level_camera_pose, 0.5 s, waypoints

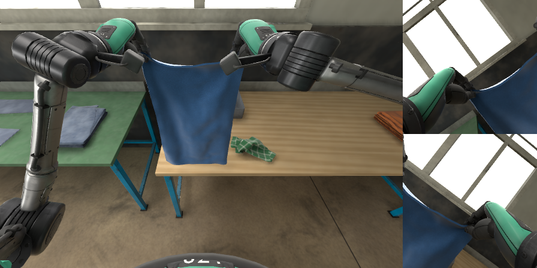R 91 145 435, -14 69 71, -14 -72 68, 0, tips 15 42 124, 22 52 126, 2 49 125, -13 47 122, -28 49 109. L -149 143 433, 14 69 71, -13 72 -68, 0, tips 16 -42 125, 21 -55 127, 4 -51 127, -13 -47 122, -28 -49 109. Base. Head 0 45. Camera 703, 0 71 71, 100 0 0
R523536359486569571486428568000t500500500i500500500m500500500r500500500l500500500 L463536358514569571487572432000t500500500i500500500m500500500r500500500l500500500 B500500500 E500500

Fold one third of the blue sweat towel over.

R524542353490582556485443581000t505537479i496476488m502490495 L462542352510582556486557419000t504460478i498524489m501512493l500499500
